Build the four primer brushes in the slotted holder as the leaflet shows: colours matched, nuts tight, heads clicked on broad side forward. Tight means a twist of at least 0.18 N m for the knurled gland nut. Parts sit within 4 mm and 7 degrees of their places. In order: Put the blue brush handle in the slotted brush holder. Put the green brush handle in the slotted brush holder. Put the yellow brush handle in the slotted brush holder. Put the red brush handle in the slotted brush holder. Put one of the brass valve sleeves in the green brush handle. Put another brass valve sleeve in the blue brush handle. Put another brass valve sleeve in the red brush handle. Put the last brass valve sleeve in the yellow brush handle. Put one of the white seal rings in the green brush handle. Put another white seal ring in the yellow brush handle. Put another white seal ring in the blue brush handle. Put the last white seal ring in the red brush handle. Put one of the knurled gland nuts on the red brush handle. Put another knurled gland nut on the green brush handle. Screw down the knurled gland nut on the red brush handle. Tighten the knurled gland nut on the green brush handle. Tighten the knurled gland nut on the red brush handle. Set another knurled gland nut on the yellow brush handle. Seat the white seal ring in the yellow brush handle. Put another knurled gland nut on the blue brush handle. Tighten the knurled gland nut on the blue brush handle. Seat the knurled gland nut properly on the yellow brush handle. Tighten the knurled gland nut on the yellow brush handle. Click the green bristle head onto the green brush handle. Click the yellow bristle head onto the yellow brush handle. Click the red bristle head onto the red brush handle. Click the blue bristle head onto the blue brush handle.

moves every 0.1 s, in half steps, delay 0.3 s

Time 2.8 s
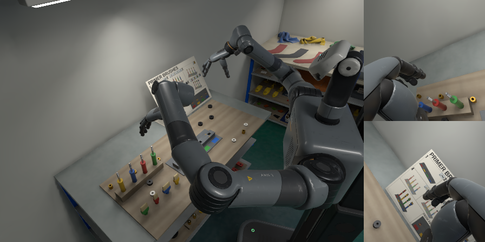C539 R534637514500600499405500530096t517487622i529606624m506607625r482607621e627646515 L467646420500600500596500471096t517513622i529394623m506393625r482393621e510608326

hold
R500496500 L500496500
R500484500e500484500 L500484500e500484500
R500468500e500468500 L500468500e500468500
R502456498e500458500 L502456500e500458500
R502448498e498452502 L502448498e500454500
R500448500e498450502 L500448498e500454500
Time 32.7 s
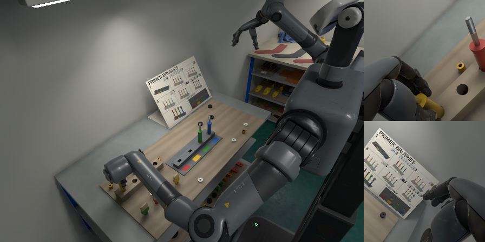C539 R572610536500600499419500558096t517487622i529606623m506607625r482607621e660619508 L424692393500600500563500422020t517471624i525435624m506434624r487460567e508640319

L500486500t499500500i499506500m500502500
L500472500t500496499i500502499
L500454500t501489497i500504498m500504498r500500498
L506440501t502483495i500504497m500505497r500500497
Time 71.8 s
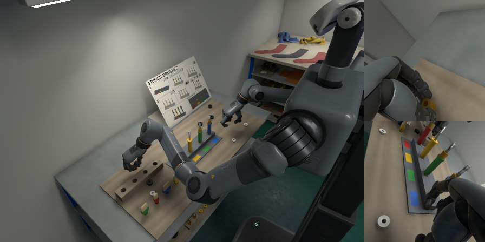C539 R552697482500600500405500470024t517518608i526574609m506544575r487540567e662658481 L433697422500600500592500539010t517468623i525439625m506444624r487460566e506653354

R509532467500482500500 L573444521500536498500r500500497
R510530469500486500500 L575452521500536500500
R506518481500492500500 L577458521500536500500r500500497
R504506493e499504494 L577462523498534498500e499496485
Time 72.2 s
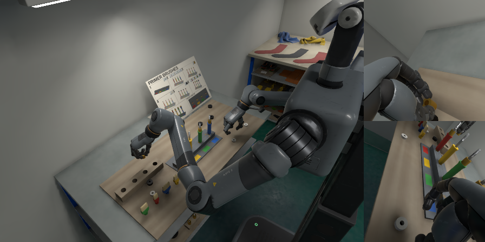C539 R554704475500600500410500456024t517518608i526574609m506544575r487540567e663658481 L448681425500600500599500515007t517466623i525440624m506445624r487460563e507653347

Re499504494 L578466528498534498500
L581470532500536498500r500499498
L584474537500536498500
L588478542500536500500t500489497i500505499
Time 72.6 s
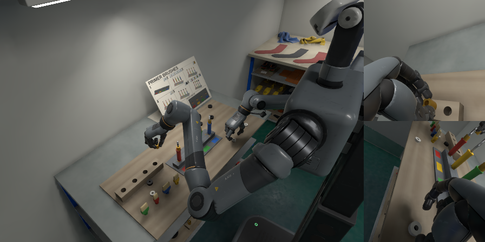C539 R555707471500600500413500452024t517518608i526574609m506544575r487540567e663658480 L464672430499600500599501489007t517466623i525440624m506445624r487460559e507653343

L586484548500532500500t500490497i500504499m500506497r500499499
L584490551500528498500
L568496546500522498500r500499499
L550500534500516500500r500499499e497498526
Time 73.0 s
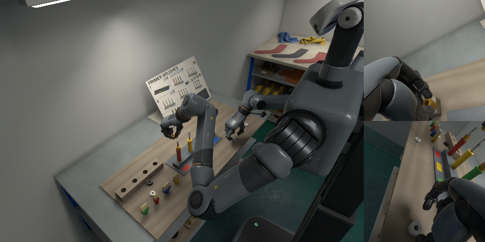C539 R555707471500600500412500452024t517518608i526574609m506544575r487540567e663658480 L483667439499600500593501462008t517467623i525439624m506445624r487459558e508654347

L527502518i500505498r500499499
L507502505500502498500t500489497m500507497
hold
hold
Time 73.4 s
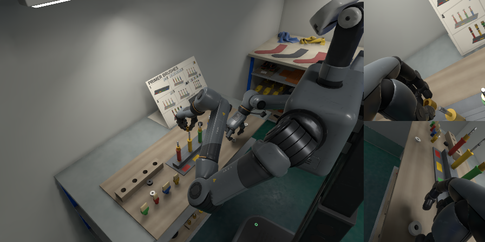C539 R555707472500600500412500452024t517518608i526574609m506544575r487540567e663658480 L496666448499600500586500449008t517467623i525439624m506445624r487458557e508654353

hold
L498504500
L495508497502500502500
L495510497t500487496m500507496
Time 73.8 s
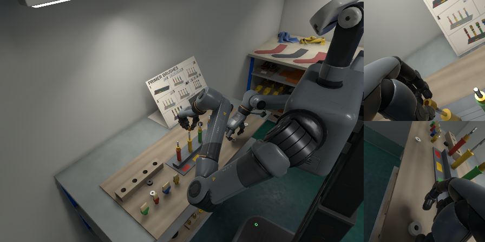C539 R555707471500600500412500452024t517518608i526574609m506544575r487540567e663658480 L496667448500600500586500449008t517467623i525440624m506445624r486457556e508655353

L498508498i500505499
L500508500m500508496
L500510500i500506498
L500512500
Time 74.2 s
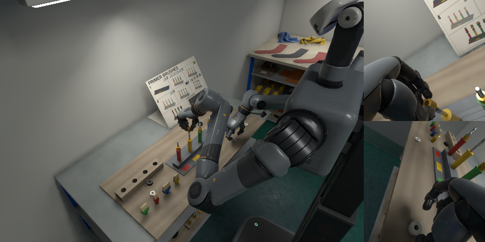C539 R555707471500600500412500452024t517518608i526574609m506544575r487540567e663658480 L495668448499600501586501449008t517467623i525440624m506445624r486457556e508655351

L500514500
hold
hold
hold
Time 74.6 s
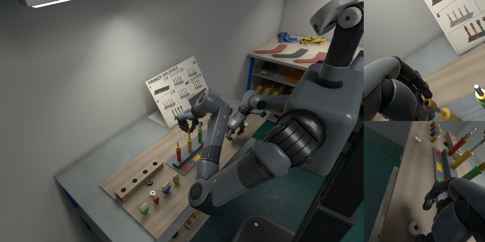C539 R555707471500600500412500452024t517518608i526574609m506544575r487540567e663658480 L495671448499600501586501449008t517467623i525440624m506445624r486457556e509655351

R500512502t500501499 L500520500t501489497i500504499m500507497
R500524502t500504499i500497499m500500498r500500498 L500540500t500492498i500503500m500505498
R500526500t500502500i500498500m500501500r500500499 L500548500t500497499i500501500m500502499
R502520500t500501500i500499500m500501500 L500544500t500501500i500500499m500499500
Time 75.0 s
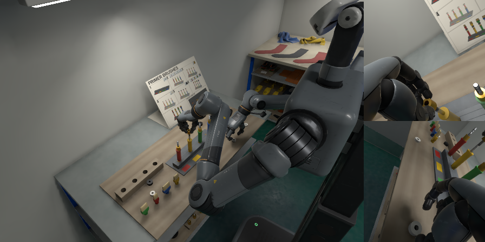C539 R555707471500600500412500452024t517518608i526574609m506544575r487540567e663658480 L495672448499600501586501449008t517467623i525440624m506445624r486457556e509656350

R502518500498498500500t500503500i500497500m500500498r500500498 L500530500t500501500i500499500
R500514500i500496500m500500501r500500501 L500512498t500502500i500498500m500498500
R500508500500500500500t500504500i500496500 L502504500t500502500i500497500m500498500
Rt500503500i500496500 L500498500t500506500i501494500m500492500r500501502
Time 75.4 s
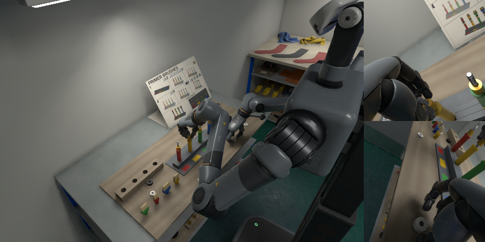C539 R555713472500600500413500452021t517520607i526572608m506544575r487540566e663659479 L495682448499600500586501449010t517468623i525439624m506444624r486457556e511658348

Rt500503500i500496500 L500478500t500508500i501491500m500488500r500501505
Ri500496500 L500458498t500506500i501494500m500489500r500502507
Rt500502500i500496500 L495444495500504500500i500498500r500502506e480482506
Rt500503500i500496500 L485438485498508500500r500501505
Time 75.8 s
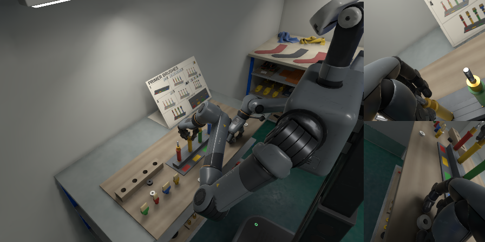C539 R555714472500600500413500451015t517524607i526567608m506544575r487540567e663659479 L495682448499600500586501449019t517472624i525434624m506439624r487458557e511658348

Rt500503500i500496500 L461452462498512500500r500500504
Rt500503500i500496500 L441476437500518500500
R498492498t500499500i500500501 L434496422500522500500i500499500
R498484498t500501499i500498499m500500498r500500499 L433508413500526500500
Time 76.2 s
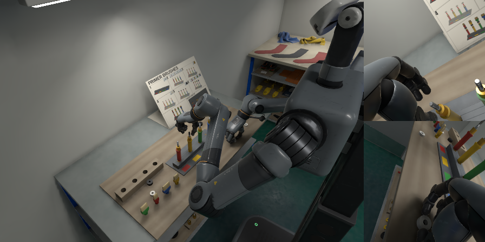C539 R555714472500600499413500451009t518527607i525562608m506544575r487540567e663659479 L493670446499600500584501445030t517477623i526430624m506430624r487460565e508654345

R498476500500502500500t500504498i500496498m500500497r500500497 L441516409500526500500
R494468499500504500500t500504499 L447518406500526498500
R478450488500510500500t500501501i500499501m500500501r500500501 L454520403500526498500
R458434477500516500500t500503501i500497501 L458522404500522500500
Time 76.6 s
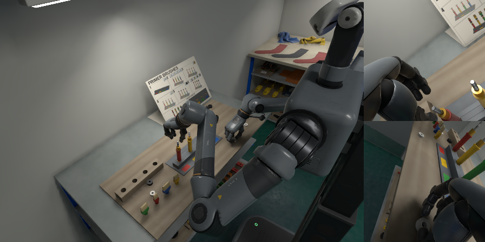C539 R555712472500600500413500451008t517528607i525561609m506544575r487540567e663659479 L480669431499600500575500433030t517477623i526430624m506430624r487460567e509649329

R440428472500522500500t500503501i500497501e440536494 L468520416500516500500
R430428470500524500500t500504500i500495500e424540493 L476516436500510500500
R426428473500528500500t500504500i500495500 L488508467500506500500
R423430479500530500500t500504500i500495500 L496502491
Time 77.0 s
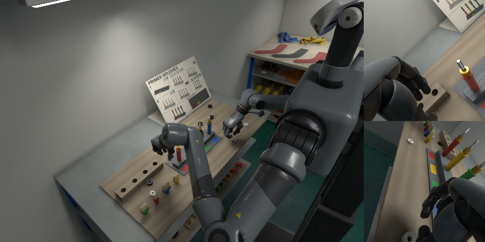C539 R548700468500600500409500460002t517532607i525557609m506544574r487540566e655663479 L469674407500600500559500420030t517477623i526430624m506430624r487460567e520638304

R422432485500528500500t500504500
R420432490500528500500t500504500
R419432498500526502500t500504500
R422438505502522502500t500505500
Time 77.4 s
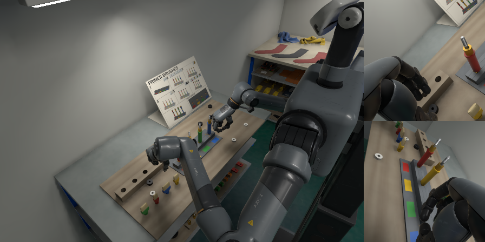C539 R532684463500600499402500480000t518536608i524551609m506544575r487540567e634669479 L467675401500600500556500417030t517477623i526430624m506430624r487460567e522636302

R437462510502516500500t500501499i500498499r500500499
R455484513500512500500t501502498i500497498m500499497r500500497
R476496509
Rm500500497r500500497
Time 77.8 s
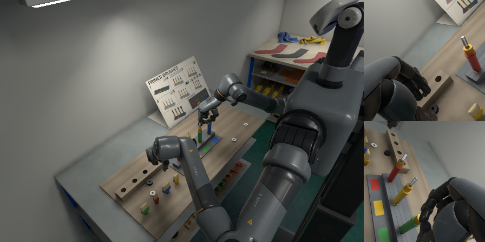C539 R516672463500600500400500496000t517539608i524551609m506544575r487540567e616669480 L467675401500600500556500417030t517477623i526430624m506430624r487460567e522636302

Rt500502499i500498499m500500497r500500497
R502500500r500501498
Rm500500498
hold
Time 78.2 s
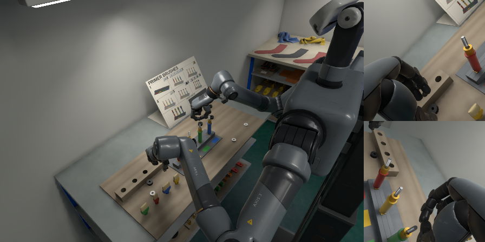C539 R510670464500600500400500502000t517539607i524550608m506544572r487540563e609667480 L467675401500600500556500417030t517477623i526430624m506430624r487460567e522636302

Rr500500499
Lt500504501i500495502m500504498
Lt500514502i501484503m500516487
Lt500527500i502474501m500523471
Lt500530498i502474499m500520461
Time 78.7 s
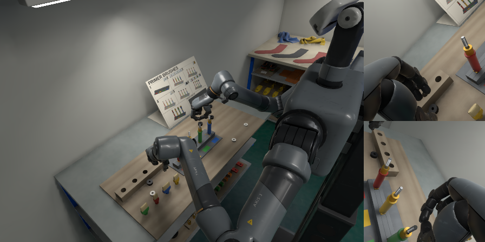C539 R510670464500600500400500501000t517539607i524550609m506544569r487541561e610667480 L467675401500600500556500417031t517477624i526429625m506431624r487460567e522636302

Lt500524497i502480497m500512467
Lm500504481
Lm500502492
Lm500500495
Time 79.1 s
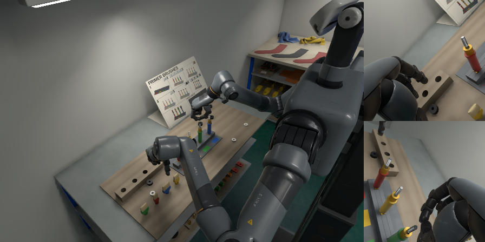C539 R510670464500600500400500501000t517539607i524550609m506544569r487541561e610667480 L467675401500600500556500417060t516504624i528402626m506455590r487460567e522636302

R504502503t501501499i500499499 L504502501t501498501i500503501
R520506510500496500500t500496501i500505501m500500501r500500502 L518514503500506500500t500492502i499508501m500499498
R541512520500492500500t500487501i502516501m500500504r500499504 L531528508500512500500t500489502i499511501
R561520530500486500500t500483500i502523501m500500505r500499505 L541534510500516500500t500487501i499510500
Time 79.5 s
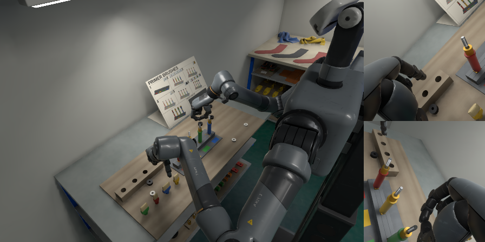C539 R510670465500600500400500501000t517539607i524550609m506544569r487541561e610667480 L467675401500600500556500417069t516513622i529397624m506457576r487460567e522636302

R577528536500480500500t500483501i502519500 L545534511500518500500
R582534537500476500500t500489501m500500502r500500502 L541534510500518500500i499505494
R582540530500474500500t500495500m500500501e599496495 L537532509500518500500i499509488
R577548521500474500500 L535530507500520500500t500499496i500511484
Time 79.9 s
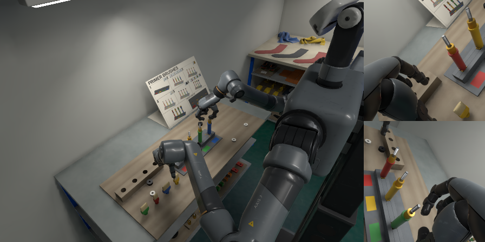C539 R520674469500600500400500493013t517526608i526568610m506544573r487540565e619668482 L474681403500600500548500412052t517502624i528409626m506456575r487460567e524637301

R575556515500474498500 L535530507500520500500t500494492i499510488
R568564505500474498500 L535530507500520500500t500488484i500503494
R562572496500474498500 L535530509502520500500t500489486i500504499
R553578490500476498500 L535530509500518500500t500492492i500501500
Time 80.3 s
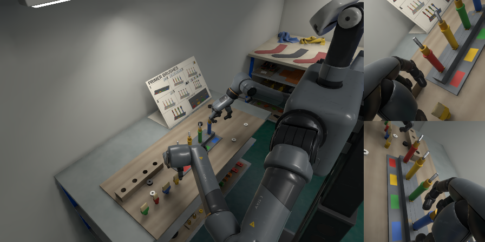C539 R540685476499600500404499472024t517519608i526574609m506544575r487540566e646666480 L483689405500600500533500406039t517495622i527422610m506456575r487460567e526639300

R544578486500480500500 L535530509500518500500t500502504i500505499m500500499r500500499
R529568485498486500500e529496479 L535530509500520500500t500501500i500501500m500500499r500501500
R516552489498490500500 L535532509500520500500t500500498i500499500
R507528495 L537532509500520500500t500495495i500499500m500500499r500500499
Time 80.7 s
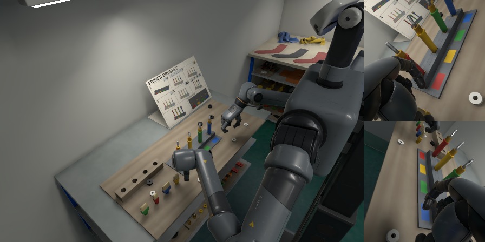C539 R552701474499600500411500455024t517519608i526574609m506544575r487540566e660662477 L491696407500600500519500402026t517484610i526426609m506456575r487459566e526640300

L539534510500518498500t500495497i500501499m500500497r500500497
L541534510500516498500t500495498i500504499
L537530507502512500500t500499500i500500501m500500502r500500501
L522518504502508500500t500501500i500499501m500500503r500500503
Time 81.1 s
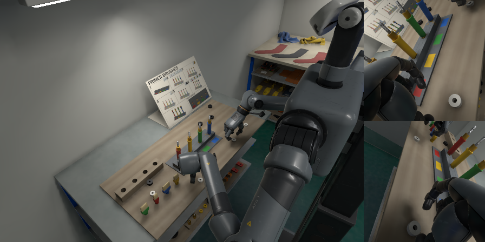C539 R554708472499600499413499451024t517519608i526574609m506544575r487540566e661662475 L498702409500600500506500400025t517483608i527426609m506456574r487460566e526641301

hold
hold
hold
R500512498t500501500i500499500
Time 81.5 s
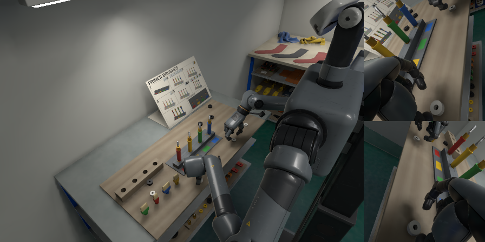C539 R554708472500600499413499451024t517519608i526574609m506544575r487540566e661662475 L504707410500600500498500400023t517481607i526426609m506456575r487460567e527644303

R502524498t501504499i500496499m500500498r500500499
R502526498500498498500t500501500i500499500m500500501r500500501
R500520500t500503499i500497499m500500499r500500499
R500518500t500500501i500498500m500500501r500500501
R500514500t500503500i500495500
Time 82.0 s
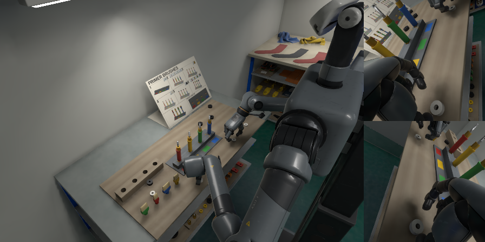C539 R554711472500600499413500451021t517521607i526572609m506544574r487540566e661663474 L504707410500600500498500400024t517481607i526426609m506456575r487460567e527644303

R500508500t500503500
Rt500504500i500495500
Ri500495500
Rt500503500i500495500
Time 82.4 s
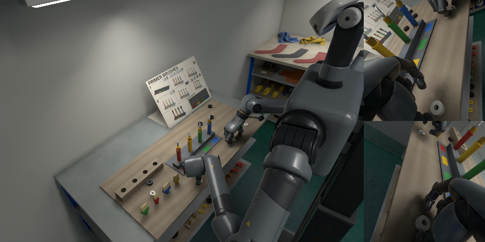C539 R554715472501600500413500451018t517522608i526570609m506544574r487540567e661663474 L504707410500600500498500400024t517481607i526426609m506456575r487460567e527644303

Ri500495500
Rt500503500i500495500
Rt500503500i500495500
R500500500t500500499i500499499r500500499
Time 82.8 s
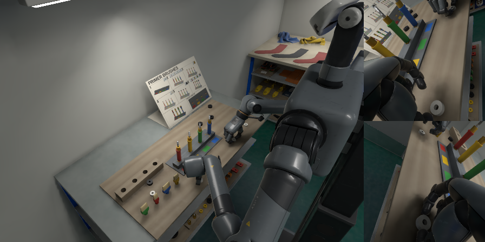C539 R554715472500600500413500451011t517526608i525563609m506544575r487540567e661663474 L504707410500600500498500400024t517481607i526426609m506456575r487460567e527644303

R500494500t500502498i500498498m500500497r500500497
R500486500
R498476498502502502500t501504499i500496499m500500497r500500497
R493468495502504500500m500500497r500500497
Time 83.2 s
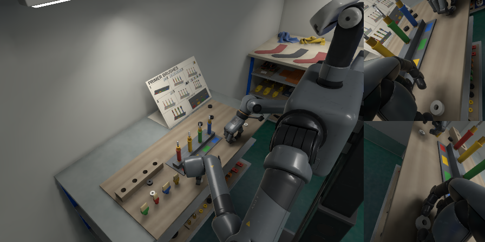C539 R554714472501600500413500451009t517527607i525561608m506544574r487540566e661663474 L504707410500600500498500400024t517481607i526426609m506456575r487460567e527644303

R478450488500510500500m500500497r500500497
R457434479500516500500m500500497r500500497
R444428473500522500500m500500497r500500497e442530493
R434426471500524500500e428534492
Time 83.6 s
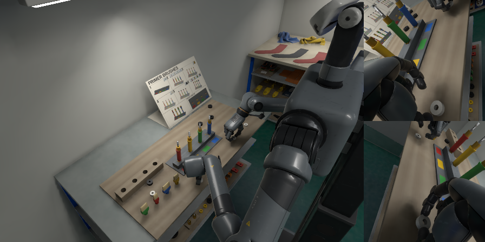C539 R552707471500600500411500454008t518528607i525561609m506544570r487540562e660663475 L504707410500600500498500400024t517481607i526426609m506456575r487460567e527644303

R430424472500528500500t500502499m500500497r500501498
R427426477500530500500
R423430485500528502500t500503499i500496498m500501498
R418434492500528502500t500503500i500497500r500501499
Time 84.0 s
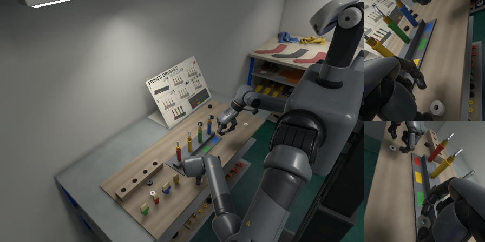C539 R538691465500600500404500471006t518529607i525560609m506544567r487540559e645670474 L504707410500600500498500400024t517481607i526426609m506456575r487460567e527644303

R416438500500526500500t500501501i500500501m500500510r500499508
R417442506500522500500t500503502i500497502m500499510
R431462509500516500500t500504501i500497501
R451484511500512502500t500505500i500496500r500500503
